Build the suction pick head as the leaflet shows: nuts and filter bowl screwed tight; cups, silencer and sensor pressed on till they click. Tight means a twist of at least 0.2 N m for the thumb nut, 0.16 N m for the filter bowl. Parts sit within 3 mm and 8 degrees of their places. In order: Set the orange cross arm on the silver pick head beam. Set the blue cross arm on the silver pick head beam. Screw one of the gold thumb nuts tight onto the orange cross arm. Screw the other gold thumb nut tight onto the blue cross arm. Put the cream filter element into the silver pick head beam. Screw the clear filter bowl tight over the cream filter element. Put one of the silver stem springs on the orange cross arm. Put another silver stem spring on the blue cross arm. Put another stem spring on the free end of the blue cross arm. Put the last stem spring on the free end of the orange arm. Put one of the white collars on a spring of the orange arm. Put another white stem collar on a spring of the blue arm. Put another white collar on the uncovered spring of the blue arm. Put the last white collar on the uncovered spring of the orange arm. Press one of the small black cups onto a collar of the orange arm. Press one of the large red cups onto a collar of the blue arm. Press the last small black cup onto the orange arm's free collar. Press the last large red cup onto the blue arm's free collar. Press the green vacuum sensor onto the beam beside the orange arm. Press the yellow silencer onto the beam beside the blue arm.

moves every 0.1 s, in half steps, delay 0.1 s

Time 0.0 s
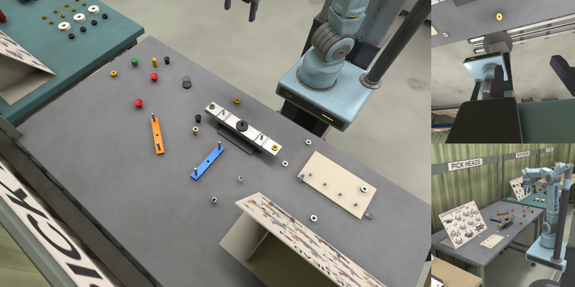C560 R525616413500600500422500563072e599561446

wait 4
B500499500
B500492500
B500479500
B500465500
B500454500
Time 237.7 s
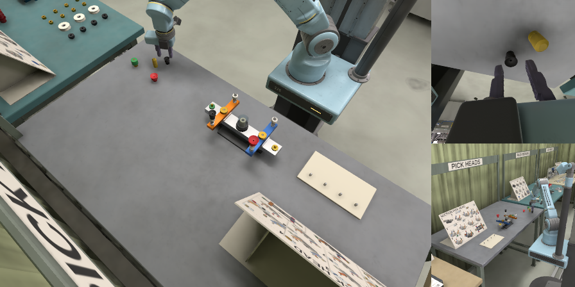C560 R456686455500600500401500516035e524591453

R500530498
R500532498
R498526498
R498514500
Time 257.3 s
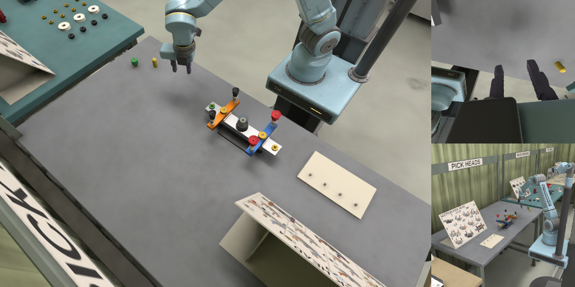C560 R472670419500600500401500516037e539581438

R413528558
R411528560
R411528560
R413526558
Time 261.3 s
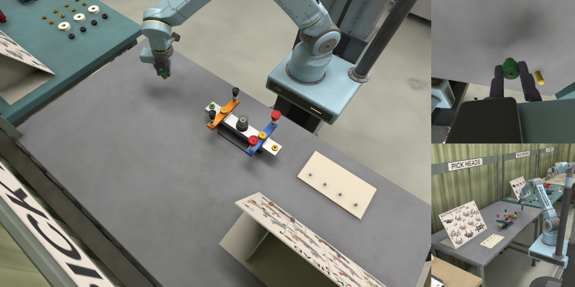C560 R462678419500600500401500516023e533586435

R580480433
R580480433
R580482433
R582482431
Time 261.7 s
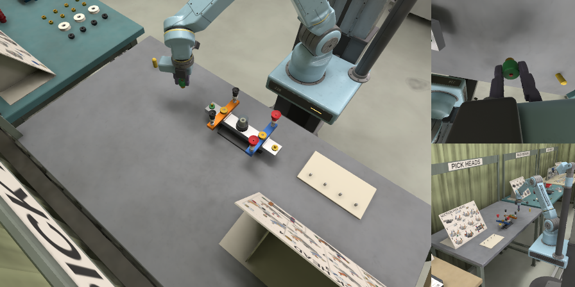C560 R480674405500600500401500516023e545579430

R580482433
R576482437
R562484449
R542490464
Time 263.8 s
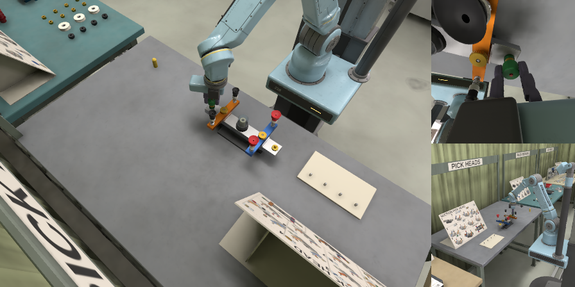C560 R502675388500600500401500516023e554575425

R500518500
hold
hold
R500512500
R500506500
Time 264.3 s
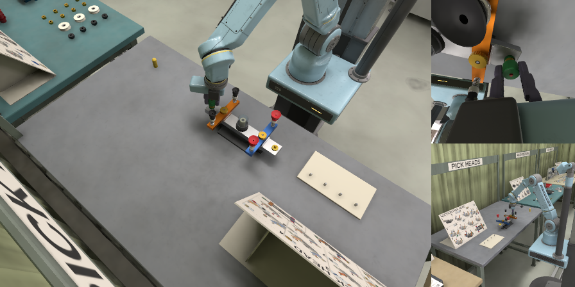C560 R502675388500600500401500516023e555575424

R500500500
R500496500
R500494500
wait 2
R502494500500500500512
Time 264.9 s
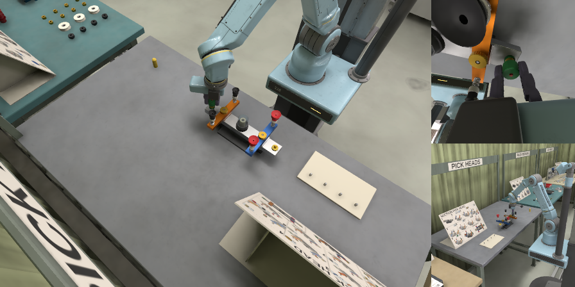C560 R502675388500600500401500516023e555575425

R504494499
hold
hold
hold
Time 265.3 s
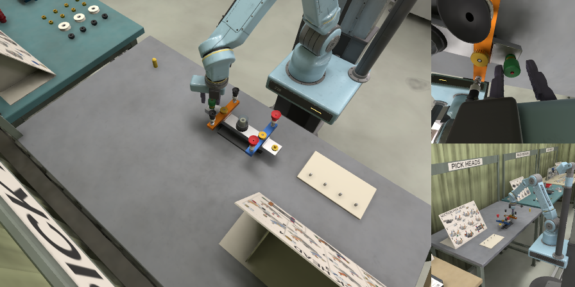C560 R502674387500600500401500516036e555575425

hold
hold
R500478500
R498456500
R493442509
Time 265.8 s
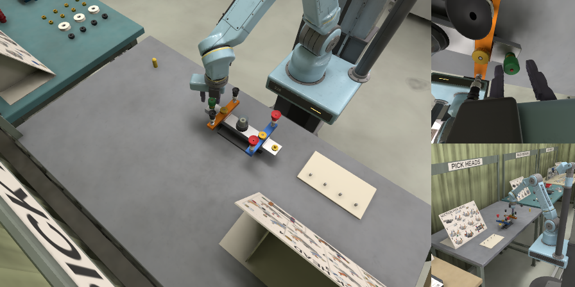C560 R502670387500600500401500516036e557574426

R482446518
R463472541
R445504560
R435522571
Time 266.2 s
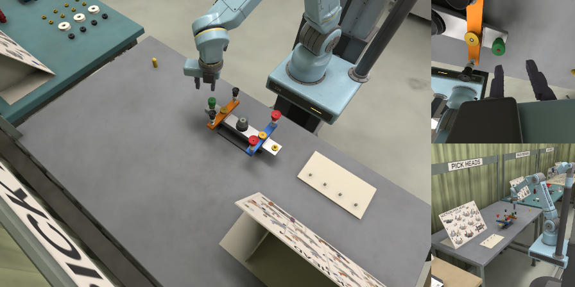C560 R494663396500600500401500516036e556573431

R431526574500500500493
R431526574
R429528576e451524514
R430528578e450526517
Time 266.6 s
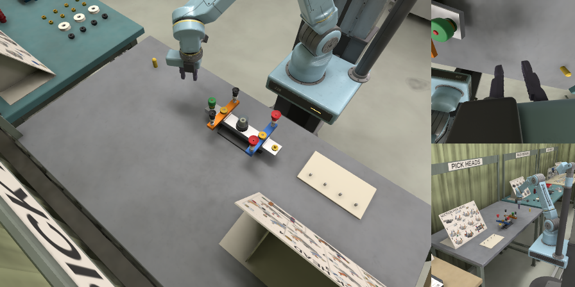C560 R479669412500600500401500516029e545577434

R430526578e448528521
R430526578
R431526576
R431528576
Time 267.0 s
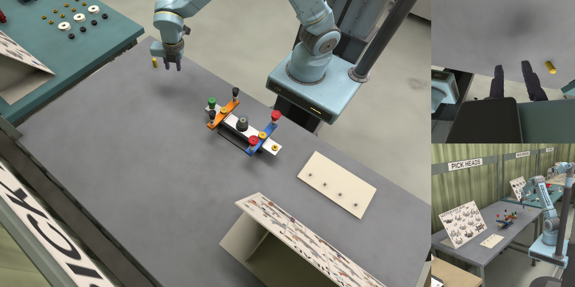C560 R464675429500600500401500516029e533584439

R431528576
R431526574
R435524571
R447520557
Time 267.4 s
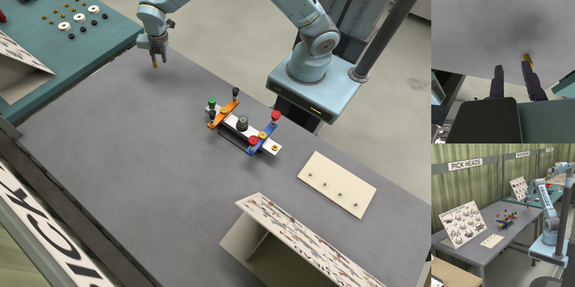C560 R449680445500600500401500516029e521594447

R465514539
R484506518
hold
hold
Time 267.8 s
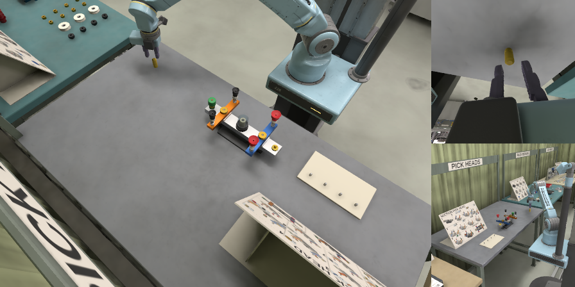C560 R444682450500600500401500516029e518598450

hold
R500520500
R498536500
R496538501
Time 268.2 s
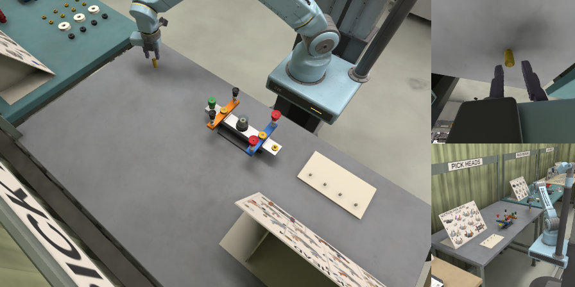C560 R444686450500600500401500516029e516599450

R496530501
R498516500
hold
hold
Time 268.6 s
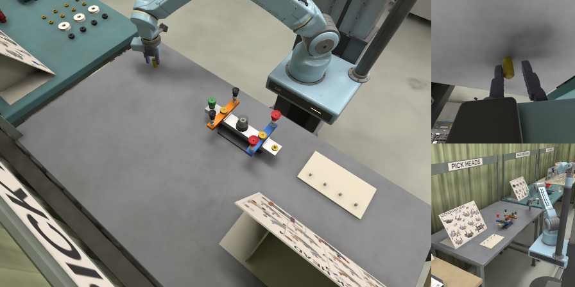C560 R443690450500600500401500516029e515601450

R500500500500500500471
hold
hold
hold
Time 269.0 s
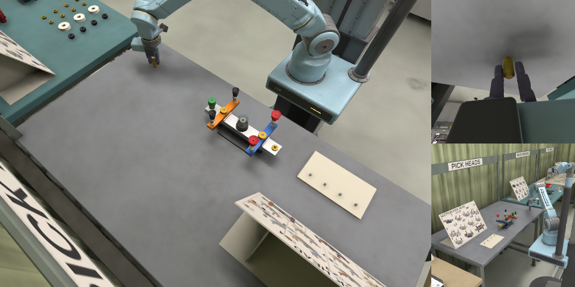C560 R443690450500600500401500516016e515601450

hold
hold
hold
hold
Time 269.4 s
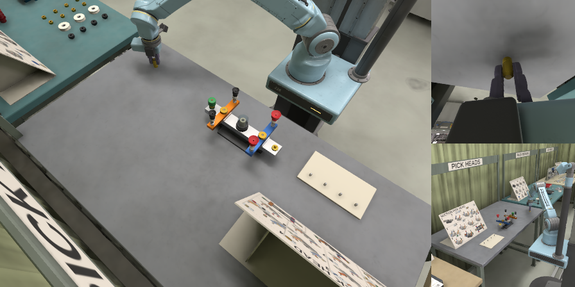C560 R443690450500600500401500516015e515601450

R507480491
R519462479
R543456458
R563462441
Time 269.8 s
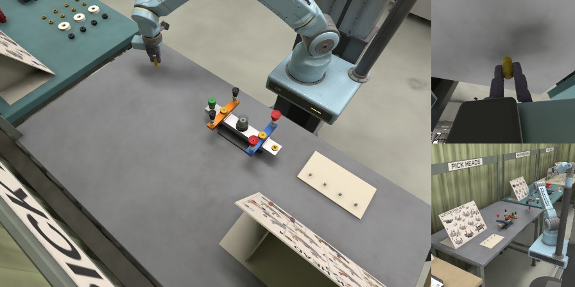C560 R448684445500600500401500516015e520596447

R573464430
R575464426
R573466426
R575468426
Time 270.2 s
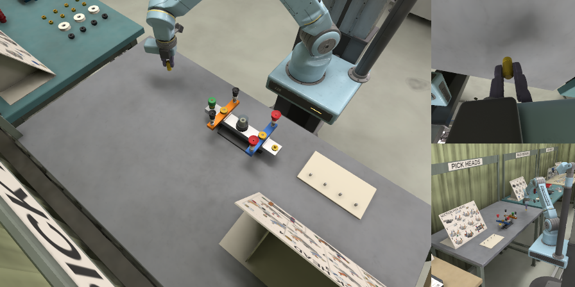C560 R464676430499600500401499516015e533584440

R575468428
R575468428
R575466428
R575466428
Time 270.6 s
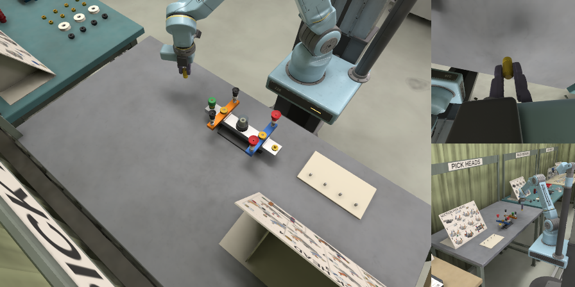C560 R481669414500600500401500516015e547576436

R575466428
R573468428
R573468428
R573468428
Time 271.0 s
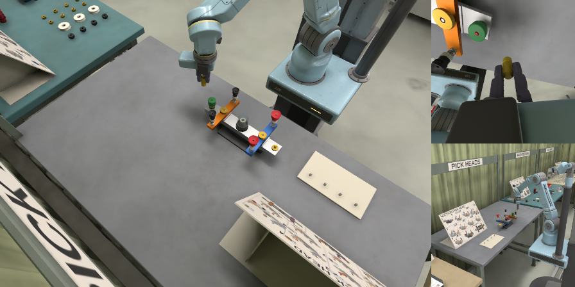C560 R498662398500600500401500516015e559571433

R577472425
R577480425
R579492423
R579500423
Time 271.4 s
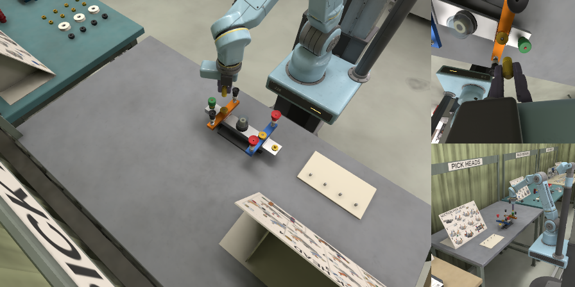C560 R515658382500600500401500516015e567569430

R579506423
R577508425
R579516423
R577524425
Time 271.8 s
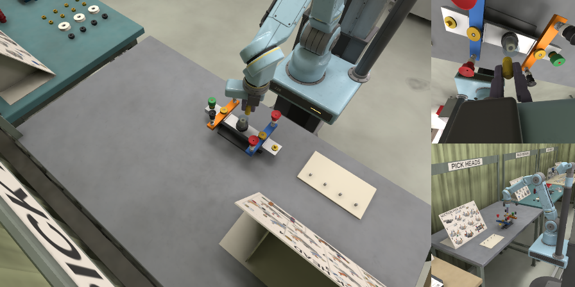C560 R532660365500600500401500516015e572570424

R573532428
R568536433
R555532446
R538520465
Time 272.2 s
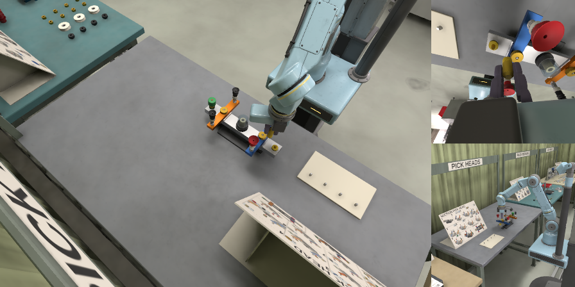C560 R547667351500600501401500516015e574573414

R518510484
hold
R500500500
hold
R500500500
